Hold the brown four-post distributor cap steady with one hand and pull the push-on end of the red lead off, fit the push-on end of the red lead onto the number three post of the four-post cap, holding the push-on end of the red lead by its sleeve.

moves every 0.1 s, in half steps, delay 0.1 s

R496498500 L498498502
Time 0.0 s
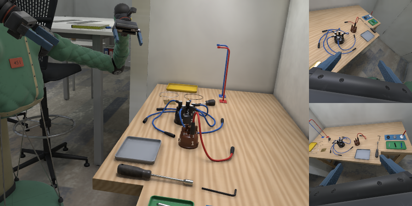C517 R426523474580558513516499401110e296544392 L470534608526563426409489459110e436586736

L500498502
L506498498500502500500
L518500490498506502500
L530504480498510502500e520510476
L542508472498512502500e528508466
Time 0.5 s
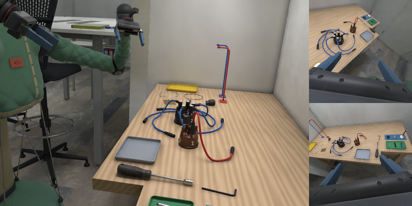C517 R426523474580558513516500401110e296544392 L473534606523562425408488462110e438587734

L554510464498516504500e536508458
L564516452498520504500e542510448
L570522442498522502500e546508440
L576530428498524502500e552506430
L581536416498526502500e556504422
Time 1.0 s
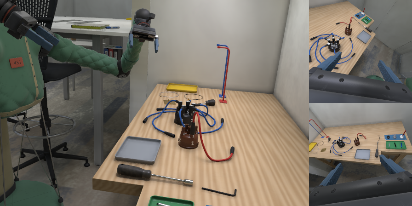C517 R426523474580558513516500401110e296544392 L491539592506562422403484480110e448589722

L581542406498526502500e559498416
L581550396498528500500e559492410
L577558388498528498500e559488404
L571562386500526496500e555482404
L565566384500526494500e553476400
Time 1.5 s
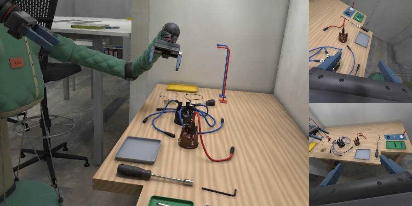C517 R426523474580558513516500401110e296544392 L513554563484561423402483506110e463587699

L561568386500526494500e549470400
L557574390502524492500e547466398
L549570398504520490500e541462402
L545566408504518488500e537458404
L542560420504518486500e531458408
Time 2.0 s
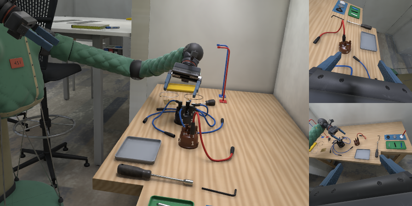C517 R426523474580558513516500401110e296544392 L528574533470564430405488529110e476578673

L538554434504516486500e525462416
L532544446504512488500e518468424
L530536456504510488500e514470430
L526528466504508488500e510474440
L520520476504506490500e508476450
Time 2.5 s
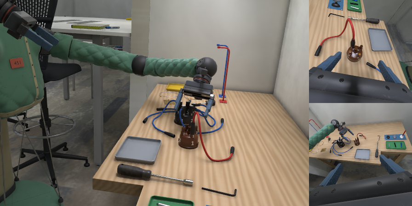C517 R426523474580558513516500401110e296543392 L538588516468570437409497542110e482568654

L514514486504504494500e506482458
L508506492502502496500e504488468
Le500500482
hold
hold
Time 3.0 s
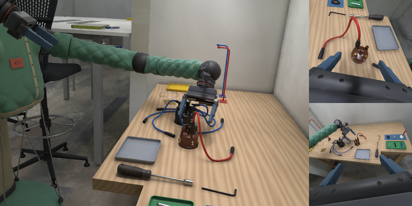C517 R426523474580558513516500401110e296543392 L541591513470573439410500544110e483563648

hold
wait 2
L498494504
hold
L498494504
hold
